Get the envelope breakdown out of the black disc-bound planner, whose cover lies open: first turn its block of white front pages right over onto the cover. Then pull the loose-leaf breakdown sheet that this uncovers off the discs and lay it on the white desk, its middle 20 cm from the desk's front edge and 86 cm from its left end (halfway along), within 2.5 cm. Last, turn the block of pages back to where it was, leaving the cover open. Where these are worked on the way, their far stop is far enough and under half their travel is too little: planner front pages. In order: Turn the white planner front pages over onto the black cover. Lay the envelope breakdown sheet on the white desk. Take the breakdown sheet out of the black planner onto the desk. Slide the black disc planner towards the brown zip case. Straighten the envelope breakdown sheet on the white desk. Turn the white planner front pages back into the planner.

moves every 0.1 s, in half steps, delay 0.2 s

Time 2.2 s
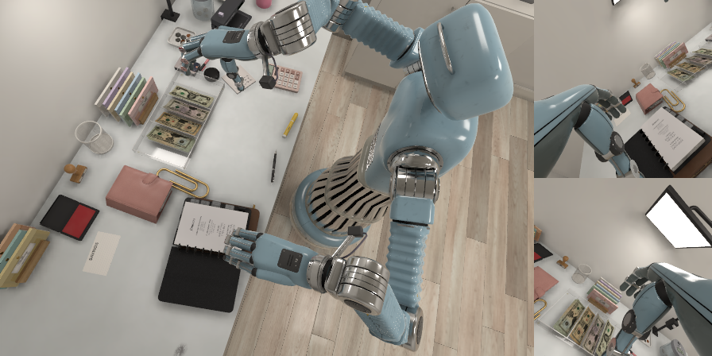C571 R478637356500600500405500531108t516523626i525655627m507655627r489656622l472656603e551622404 L510656258500600500595500468108t516477626i525345627m506345627r489344622l472344603e589665219

hold
Li499500500m500502500
Li497500500m499522502r500512503l500503502
Li494500500m498556492r499548501l502530515
Li493500500m500573472r500579478l507572508
Li494500500m502562455r501576450l509588473
Lr501545452l505561449
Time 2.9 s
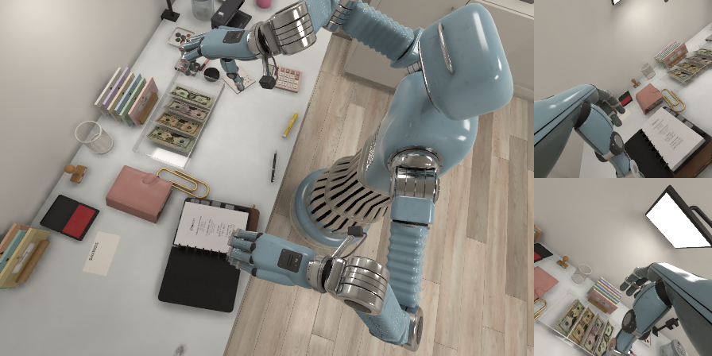C571 R478637356500600500405500531108t516523626i525655627m507655627r489656622l472656603e551622404 L510656258500600500595500468104t516477626i522345627m505369628r488360626l472352608e589665219

Lm501511481r501515471l502524456
Lt500500499m500502493l501504480
Lt500501499r501501497l502500496
Lt500501500r501500498l502500497
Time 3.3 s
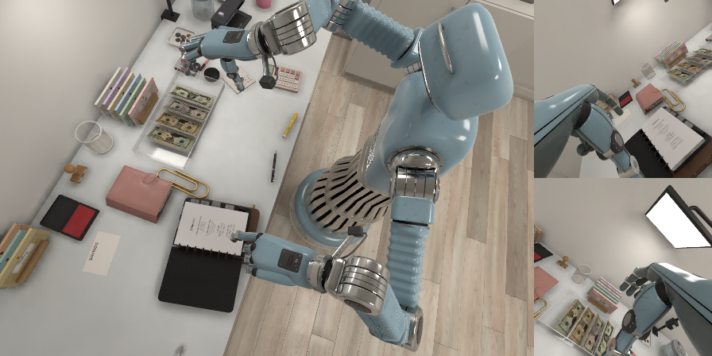C571 R478637356500600500405500531108t516523626i525655627m507655627r489656622l472656603e551622404 L510656258500600500595500468073t516477627i516345627m507431584r489436574l478439570e589665219

L500502502t500503499l502500497
L496506506500502498500l501500497
L488516512l501500497e482506506
R502498502 L480524520498504496500t500501500e472514508
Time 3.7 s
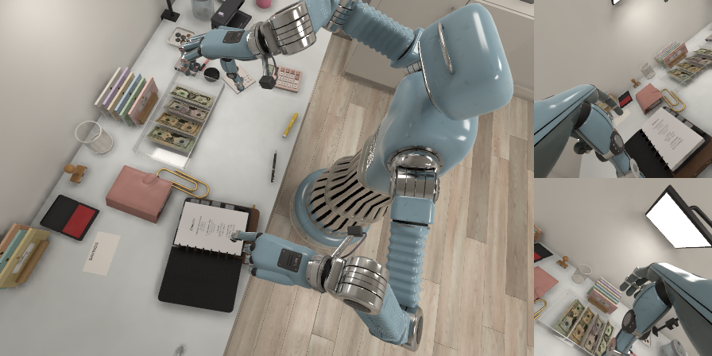C571 R478637356500600500405500531108t516523626i525655627m507655627r489656622l472656603e551622404 L510657258500600500595500468073t516477626i516345627m507431581r491437572l480440566e589665219

L476534528496506494500l501500498e470510508
L472542534496508492500e466514510
L469546544494508492500e456518515
R500500500 L467550550492510492500e450518519
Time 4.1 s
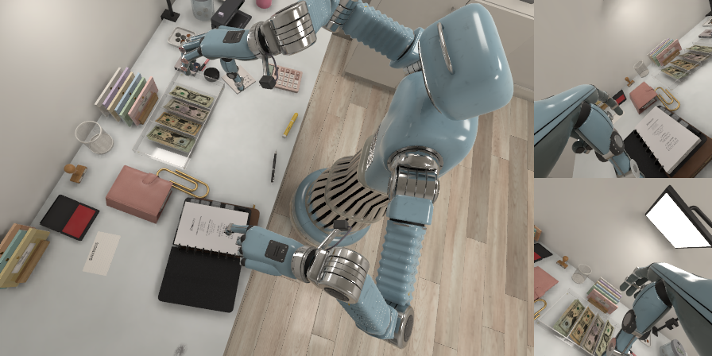C571 R478637356500600500405500531108t516523626i525655627m507655627r489656622l472656603e551622404 L505663263504600498593495464073t516477627i516345627m507431581r491437572l480440564e584667220

L467552558490512494500e446514523
L467552564488514494500e444514525
L469550568486516494500e442510527
L471548568484516496500e442508529
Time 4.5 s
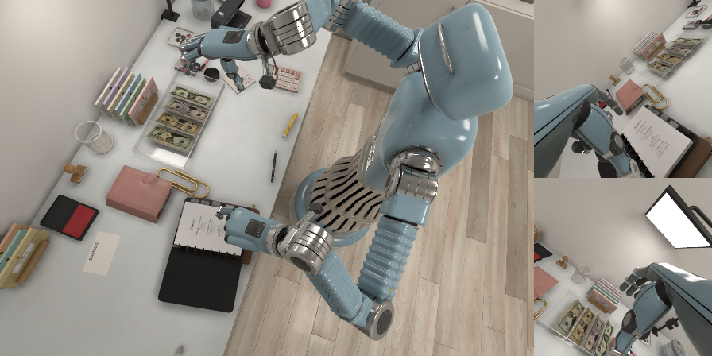C571 R478637356500600500405500531108t516523626i525655627m507655627r489656622l472656603e551622404 L499673273510599492590487459073t516477627i516345627m507431581r491437572l480440563e573670224

L475546568482516498500e446506529
L481542564482516500500e450500529
L485536560482514502500e454498529
L487530554484514502500
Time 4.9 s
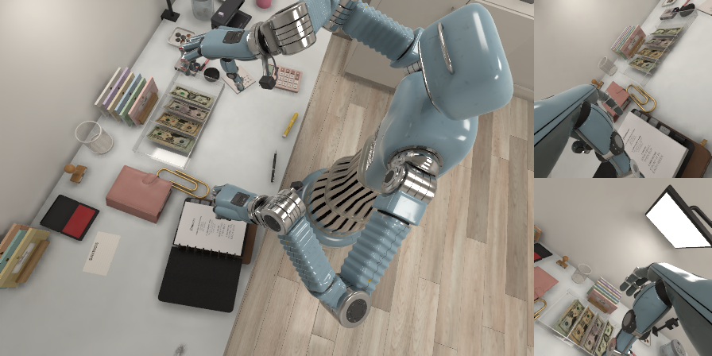C571 R478637356500600500405500531108t516523626i525655627m507655627r489656622l472656603e551622404 L492684287513597477584477451073t516477627i516345627m507431581r491437572l480440563e560670230

L489526546484512502500
L491522536486510502500
L494516528488510504500e478492514
L496512522490508504500e484488508
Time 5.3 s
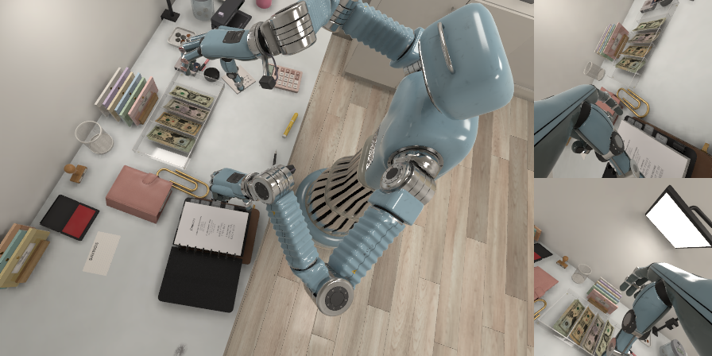C571 R478637356500600500405500531108t516523626i525655627m507655627r489656622l472656603e551622404 L489691297510592463579470446073t516477627i516345627m507431581r491437572l480440563e550669237

L498506514494504502500
L500502506498502500500
L500500502
hold
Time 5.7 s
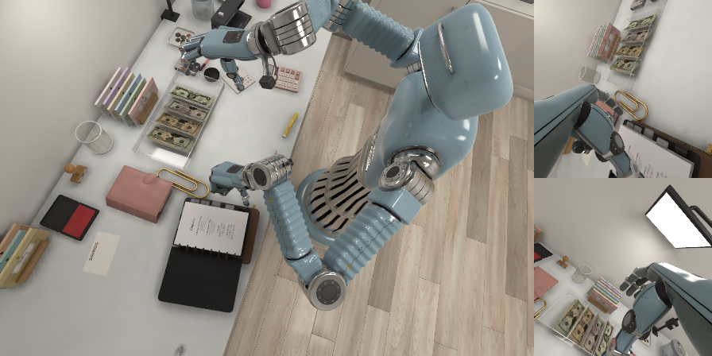C571 R478637356500600500405500531108t516523626i525655627m507655627r489656622l472656603e551622404 L488694302506589455577467445073t516477627i516345627m507431581r491437572l480440563e546667240

hold
R506494514 L504512500496502500500t500497500i500504500
R510488526 L506526500492504498500t500492502i500512500
R510486532 L508530500492506498500t500490501i500512500
R510488530 L508528500492506498500t500490500i500512500
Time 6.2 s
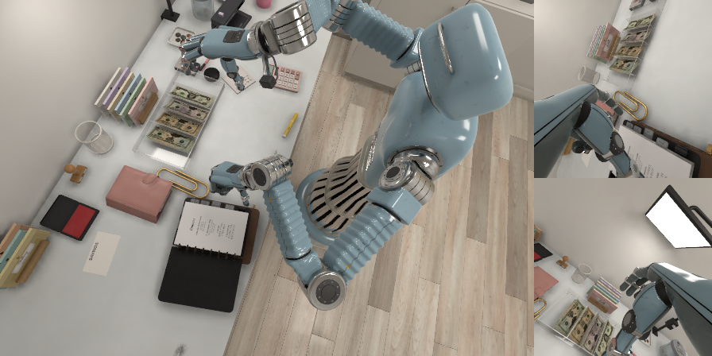C571 R479636357500600500405500531108t516523626i525655627m507655627r489656622l472656603e551622405 L488695302506589454576466444072t516477627i516345627m507431581r491437572l480440563e546668240

R512486530 L508530498492504498500t500490499i500512500
R512486530 L508530498490504498500t500490500i500512500
R510486530 L508530500490504498500i500512500
R508488528 L508530500492504496500i500512500
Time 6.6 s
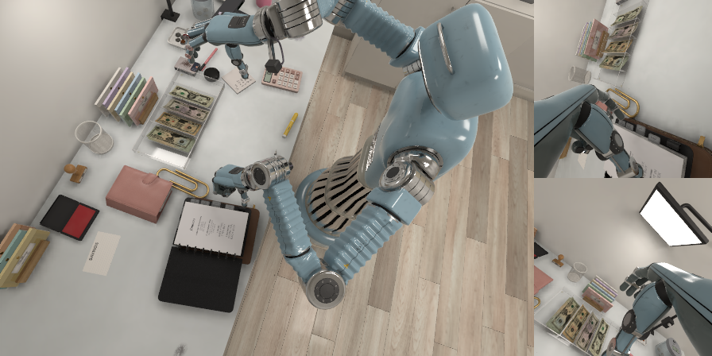C571 R481633364500600500405500531108t516523626i525655627m507655627r489656622l472656603e553622410 L489702301505585448573462444052t516465627i516362627m507431581r491437572l480440563e546669240

R506492518 L508528498492506496500t500495498i500510500
L508528498492506498500t500494500i500505500
L508530498492504498500t500489500i500503500
L506528498492504498500t500488500
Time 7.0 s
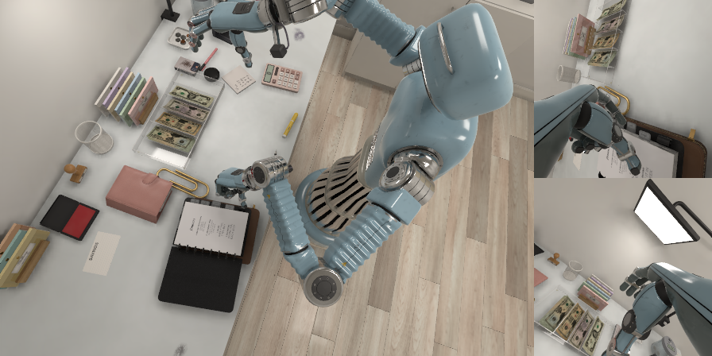C571 R483631369500600500405500531108t516523626i525655627m507655627r489656622l472656603e554621415 L491708301505581442570456444038t516458628i516377627m507431581r491437572l480440563e546671241

L504516500t499489499
Lt499500500i500503500m500501499r500500499l500500498
Lt499496500i500501500m500501500r499500500l500500499
hold
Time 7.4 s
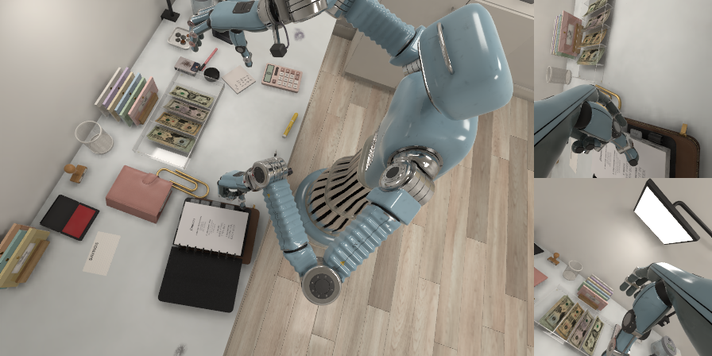C571 R483631369500600500405500531108t516523626i525655627m507655627r489656622l472656603e554621415 L492713300504578438568452445025t517446628i516379627m507430581r491437572l480440563e546673241

L500504500i500499500r500500501
L500522502498500500500
L502540502
L500540502500500500500
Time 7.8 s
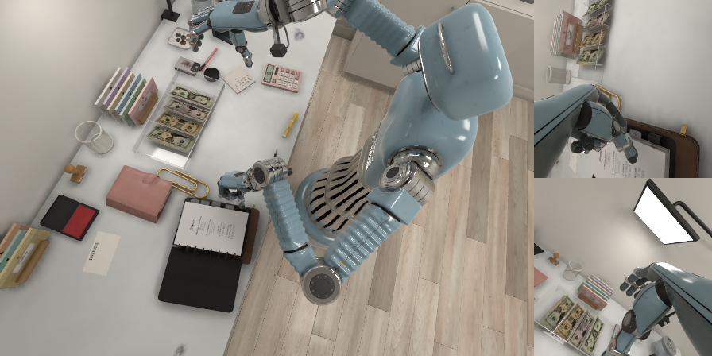C571 R483631369500600500405500531108t516523626i525655627m507655627r489656622l472656603e554621415 L492714300504578438568452444022t516444628i516381627m507430581r490437571l479440562e546673241

L500532500
L500518492
L500504486
L498498482
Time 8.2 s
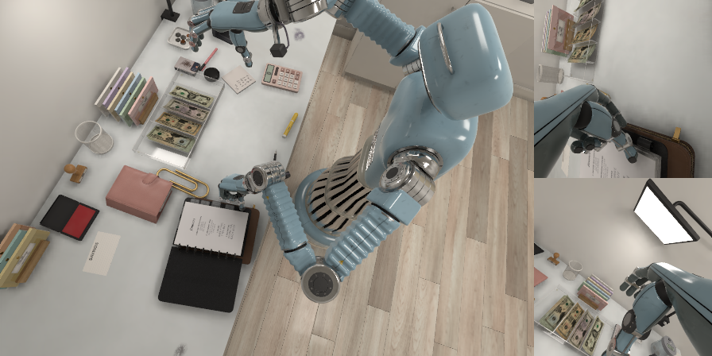C571 R483631369500600500405500531108t516523626i525655627m507655627r489656622l472656603e554621415 L492723300505578437568452445022t517443628i516380627m507430581r491437572l479440562e548677242

L498498482
L498500488
L500498494
L500488496
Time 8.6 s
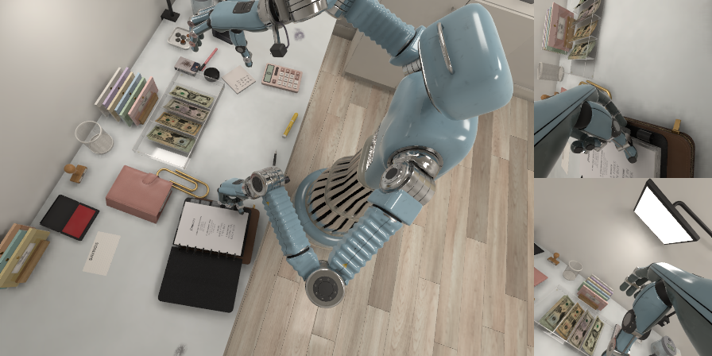C571 R483631369500600500405500531108t516523626i525655627m507655627r489656622l472656603e554621415 L491723297504578438568452445022t517443628i516379627m507430581r491437572l479440562e550675239

L500480498
L500472498
L500468496
L500462492
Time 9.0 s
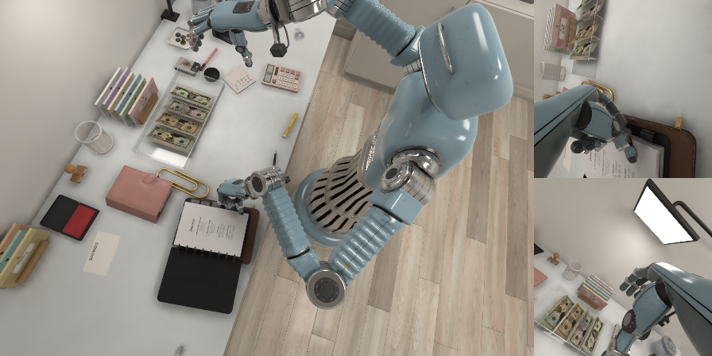C571 R483631369500600500405500531108t516523626i525655627m507655627r489656622l472656603e554621415 L491720297504578438568452445022t517443628i516379627m507430581r491437572l479440562e550674239

L500454488
L498448482504500502500
L498444474510500506500
L497440462516500508500
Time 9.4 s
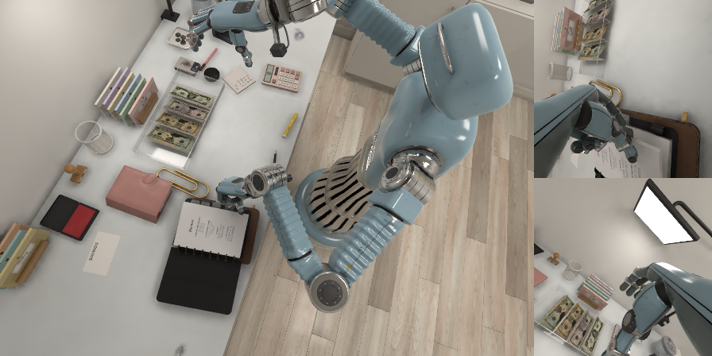C571 R483631369500600500405500531108t516523626i525655627m507655627r489656622l472656603e554621415 L491712295504578438568452444022t517443628i516379627m507430581r491437572l479440562e549670238

L497440452522500510500
L497444444526500514500i500501501e579486453
L495450434528498514500e583524463
L493460426530498514500
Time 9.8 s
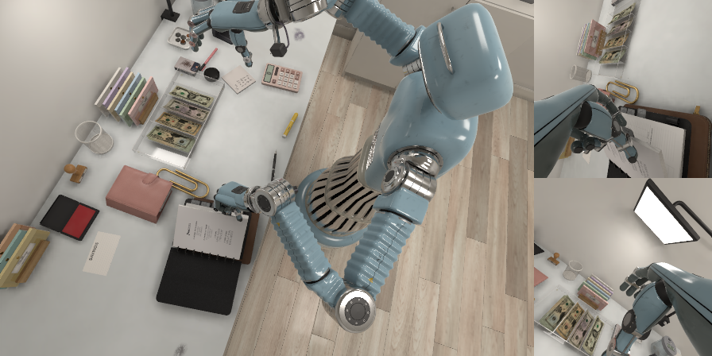C571 R483631369500600500405500531108t516523626i525655627m507655627r489656622l472656603e554621415 L490698287498587450570466438022t517443628i516380627m507430581r491437572l479440562e558661229

L493472422530496512500
L493482422530496512500
L493486422528496514500
L493494424524494512500i499500500
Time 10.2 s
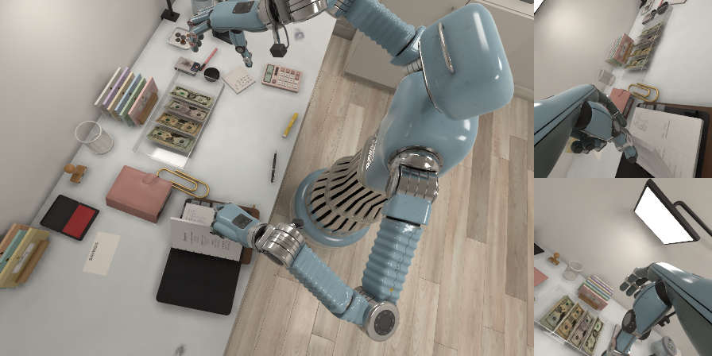C571 R483631369500600500405500531108t516523626i525655627m507655627r489656622l472656603e554621415 L488691275490595469573486433022t517443628i516380628m507430581r491437572l479440562e576670223

L493502426522496510500
L491508428522496508500i500500499
L489514430522496504500
L487522432524496502500
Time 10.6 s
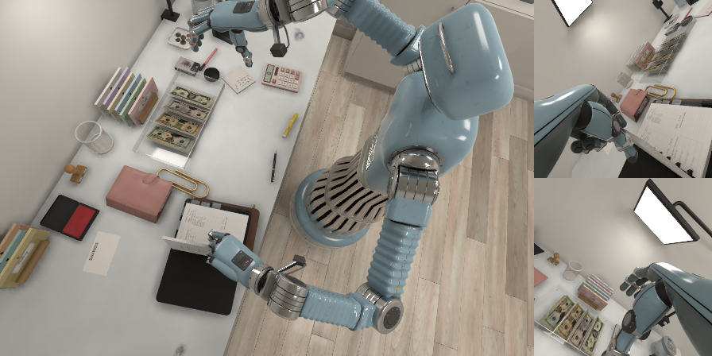C571 R483631369500600500405500531108t516523626i525655627m507655627r489656622l472656603e554621415 L486690257481598491575509434022t517443628i516380628m507430581r491437572l479440562e585681225

L489528432524496502500i500499500
L491532430522492504500
L493540432522488506500
L493548438522488506500
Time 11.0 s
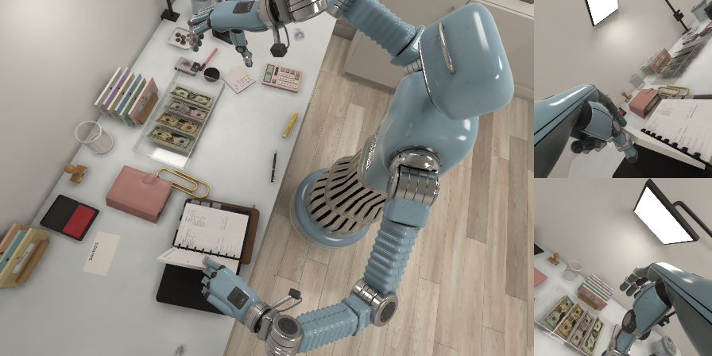C571 R483631369500600500405500531108t516523626i525655627m507655627r489656622l472656603e554621415 L483694243478597509576523439022t517443628i517379627m507430581r491437572l479440562e586687228

L493554446522488504500t499500500
L493558452522486504500t500496500i500507500m500501498r500500498l501500498
L495558458520484504500t500497500i500504500m501501496r500501496l501500497
L498556466518484502500l501500496
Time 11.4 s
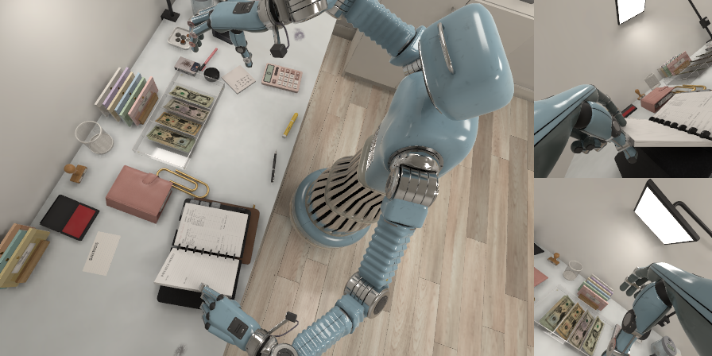C571 R483631369500600500405500531108t516523626i525655627m507655627r489656622l472656603e554621415 L482702231473594523579535450023t516443628i516379627m507430581r491437572l479440562e584693232

L496550474518482500500m501501496r500500496
L498544482516484498500t500496500i501502500m500501496l501499497
L498538486512486498500i501503500r500500496l501500497
L498528488508490498500i500501500m500501496r499500496l501500497
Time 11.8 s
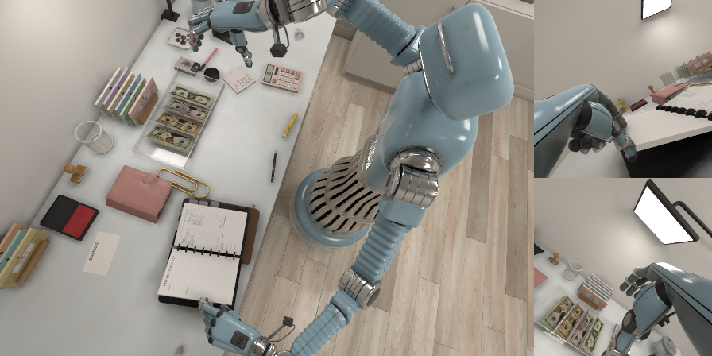C571 R483631369500600500405500531108t516523626i525655627m507655627r489656622l472656603e554621415 L480714223468588534583544466019t517442628i516383627m507430580r491438568l479440559e582698236

L498516486506494498500t499502499i499496500m500501501r499500503l500500502
L498506480t499503499i499495500l500500504
L496500476
L498496484m501501501r500500503l501500502
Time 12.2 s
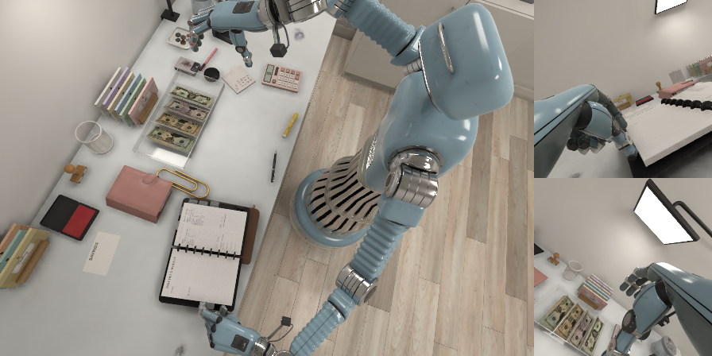C571 R483631369500600500405500531108t516523626i525655627m507655627r489656622l472656603e554621415 L480721220466586539586545475018t517441628i516382627m506430580r491438566l479439557e581700238

Lr500500503l501500502
R502500502 Lr500499502l501500502
Lt499500500m500501501l501500502
L500496502r500499501
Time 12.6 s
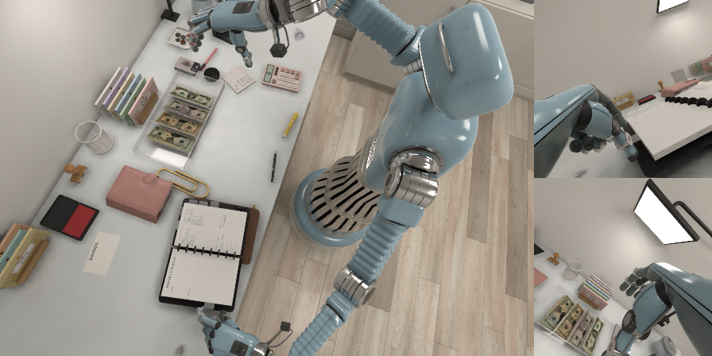C571 R483631369500600500405500531108t516523626i525655627m507655627r489656622l472656603e554621415 L479721217466586539586545475021t517442627i516380627m507430581r490438571l479439561e579698237

L500478512
L502458526498500500500t499506500i500494500
L507452554494506496500t499515500i500485500
L509458580488514494500
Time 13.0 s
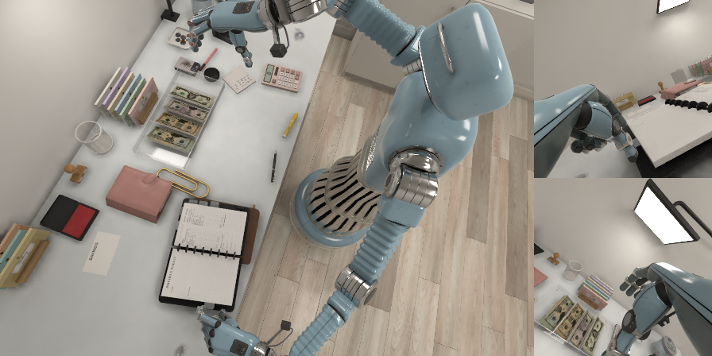C571 R483631369500600500405500531108t516523626i525655627m507655627r489656622l472656603e554621415 L479718219467586539586544475021t517443628i516380627m507430581r491437572l479439562e580698237

L509470594484518494500
L511480602482520492500
L511488604482522492500
L512492606482522492500e508490490
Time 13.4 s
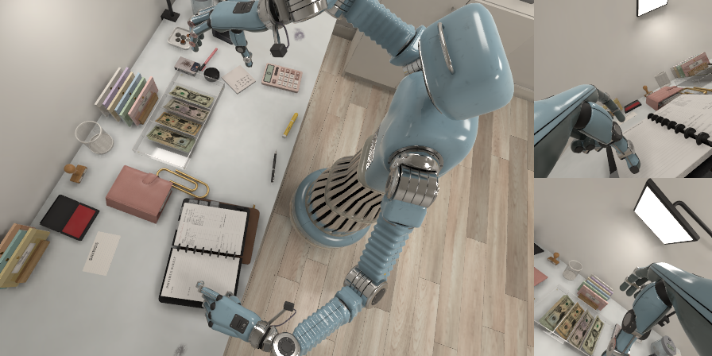C571 R483631369500600500405500531108t516523626i525655627m507655627r489656622l472656603e554621415 L481710233473590533585538465042t516456628i516366627m507431582r491437572l479439562e587700237

L510498606482522492500
L512504606480522492500
L509508604482522492500
L509510604482522490500
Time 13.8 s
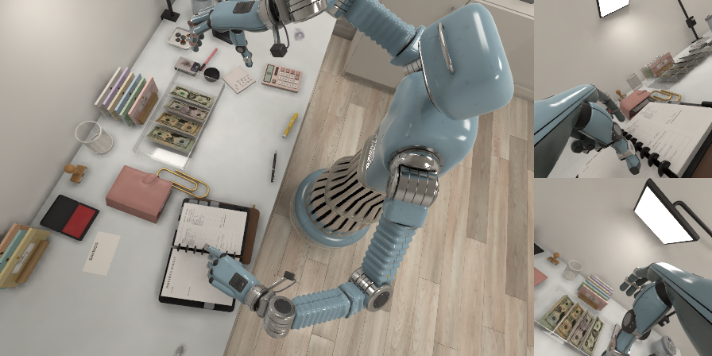C571 R483631369500600500405500531108t516523626i525655627m507655627r489656622l472656603e554621415 L484709258485597521580525445043t516457628i516365627m507431582r491437572l479439562e589698235

L511516604482522490500
L511524598482520492500
L509532580484518494500
L505534558488514494500
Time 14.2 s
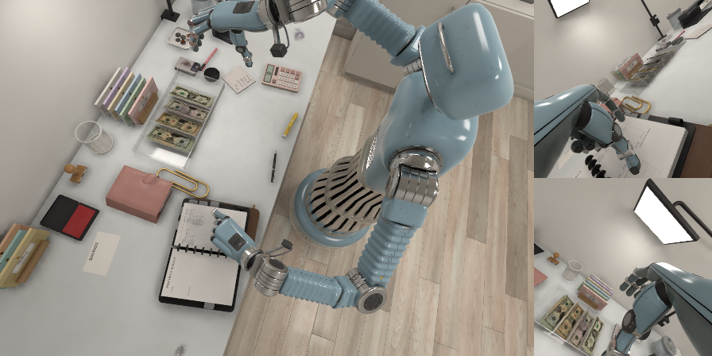C571 R483631369500600500405500531108t516523626i525655627m507655627r489656622l472656603e554621415 L487712278493599510572512432043t516457628i516365627m507431582r491437572l479439562e584696234

L502522532494508496500
L502508510498504500500
hold
hold
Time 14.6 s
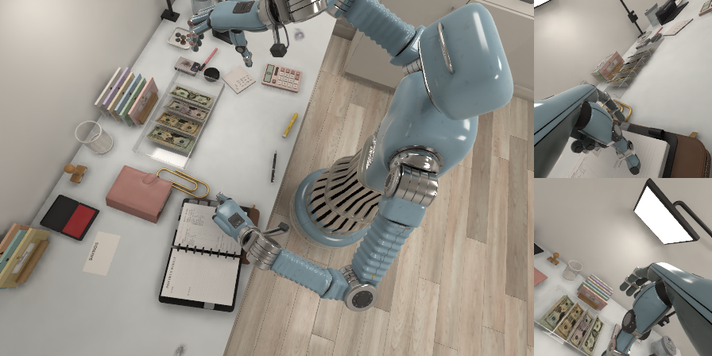C571 R483631369500600500405500531108t516523626i525655627m507655627r489656622l472656603e554621415 L488719291498600500565502424043t516457628i516365627m507431582r491437572l479439562e578695236

L500512500
L500524500
L502524500
L500518500
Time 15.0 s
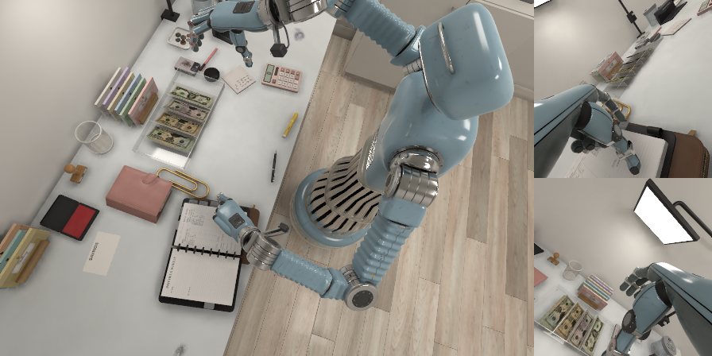C571 R483631369500600500405500531108t516523626i525655627m507655627r489656622l472656603e554621415 L488721291497600501565502424043t516457628i516365627m507431582r491437572l479439562e578696236

L492510500
L484504502
L480504500500494500500
L480504496500488500500t500499500
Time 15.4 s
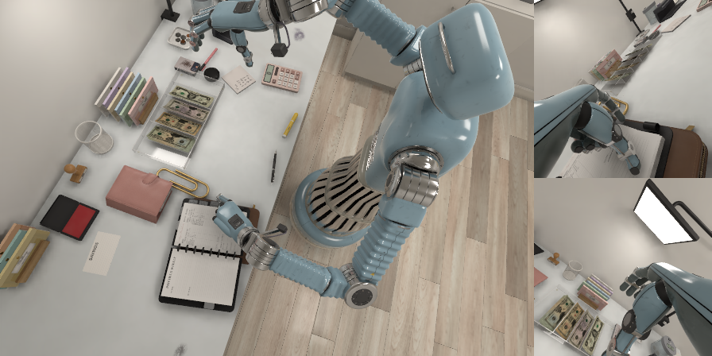C571 R483631369500600500405500531108t516523626i525655627m507655627r489656622l472656603e554621415 L487723291497600500565502424043t516458627i516365627m507431582r491437572l479439562e579697237

L484502494502480500500
L486502492502476502500t500495500i500503500
L494502490500476502500t499498500m500500499r500500499
L500504490500478500500t500496501i501507501m500501496r500500496l501500497
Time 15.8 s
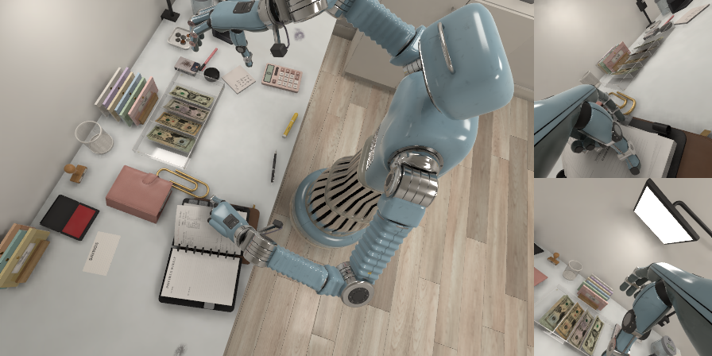C571 R483631369500600500405500531108t516523626i525655627m507655627r489656622l472656603e554621415 L483723290498600500573502432043t516458627i516365627m507431582r491437572l479439562e577698238

L504504490502484500500t500494501i501510501l501500496
L506504492502490502500i500507500m500501496r500500496
L508504494500496502500t500494500i500507500m501501496r500500496l501500497
L508506496500500500500t500492500i500506500r500500496l501500497
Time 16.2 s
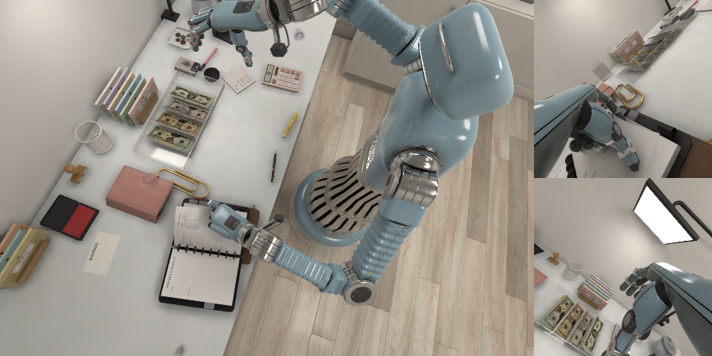C571 R483631370500600500405500531108t516523626i525655627m507655627r489656622l472656603e554621415 L483723288498600500581502442035t516453628i517372628m507431580r491437569l479439560e579699238

L510506494500502500500t500492500i500507500m501501496r499500496l501500497
L510504496498504498500t500492499i501507499m500501496r499500496l500500497
L502498502490508496500t499492499i500506499m500501496r499500496l500500497
L492490508480512492500t499492499i500506499m500501496r500500496l500500497
